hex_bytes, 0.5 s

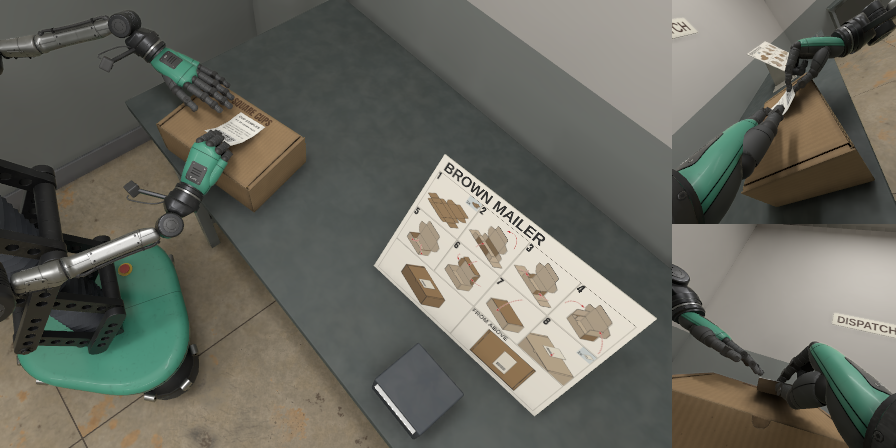R -239 847 680, 26 41 88, 37 -88 30, 0, tips 15 44 123, 17 54 124, 6 45 63, -10 43 56, -22 41 51. L -314 886 808, 22 97 -12, -85 25 46, 30, tips 55 -104 74, 27 -143 97, 4 -154 102, -18 -145 97, -40 -123 85. Base. Camera 1794, 2 87 49, 100 -2 0

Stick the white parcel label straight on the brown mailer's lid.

7E57AB82C7FD7E380EFFF800800800800800800800800800800800800800800800800800800800800800AF7800800800800800800800800800800800800800800800800800800
